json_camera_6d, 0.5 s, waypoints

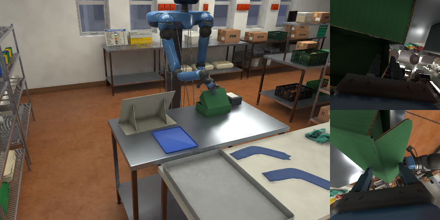R 403 -166 2107, 42 53 73, -43 -59 68, 75. L 506 -135 2195, 46 61 -65, 87 -15 47, 27. Base. Camera 927, 2 -91 -42
{"right": {"position": [0.403, -0.166, 2.107], "rotation": [-0.799, 0.602, 0.022, -0.429, -0.594, 0.681], "gripper": 0.075}, "left": {"position": [0.506, -0.135, 2.195], "rotation": [-0.190, 0.775, 0.603, 0.870, -0.152, 0.469], "gripper": 0.027}, "base": [0.000, 0.000, 0.000]}

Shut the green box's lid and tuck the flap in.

{"right": {"position": [0.400, -0.163, 2.115], "rotation": [-0.798, 0.602, -0.019, -0.436, -0.555, 0.708], "gripper": 0.074}, "left": {"position": [0.497, -0.162, 2.227], "rotation": [-0.196, 0.771, 0.605, 0.865, -0.154, 0.477], "gripper": 0.027}, "base": [0.000, 0.000, 0.000]}
